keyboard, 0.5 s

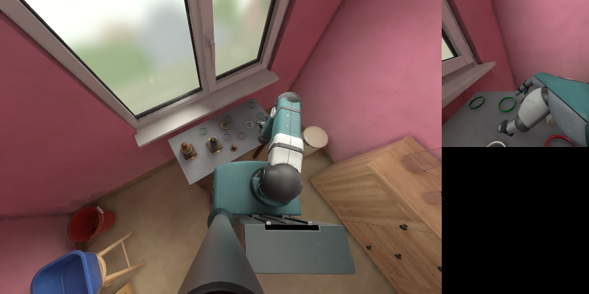R 305 967 600, -35 58 74, 90 0 43, 47, tips 16 4 125, 15 89 126, 6 44 74. Camera 1024, 0 93 36, 100 0 0

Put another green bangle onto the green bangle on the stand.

> d27 w19 i1 e2
